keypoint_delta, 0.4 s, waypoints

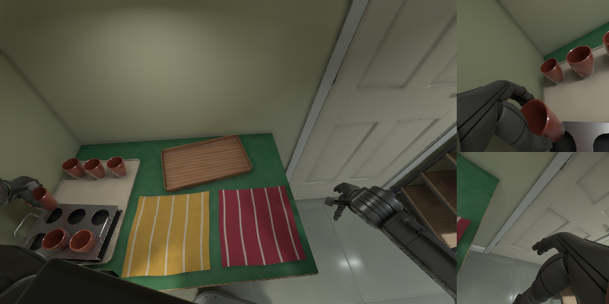R 338 576 278, 0 100 0, 38 0 92, 81, tips 13 -11 103, 20 89 104, 5 90 105, -9 33 56, -18 33 50. L -581 556 289, 0 100 0, 56 0 -83, 48, tips 13 -8 105, 20 -68 105, 5 -69 105, -8 -34 48, -18 -34 44. Base. Head 14 50. Camera 684, 0 76 65, 100 0 0

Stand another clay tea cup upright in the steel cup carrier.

R500500500500500501500500501t500500500i500500500m500500500r500500500l500500500 L499502406477500505523500495t501489499i499506499m500506499r499499499l500499499 B500500500
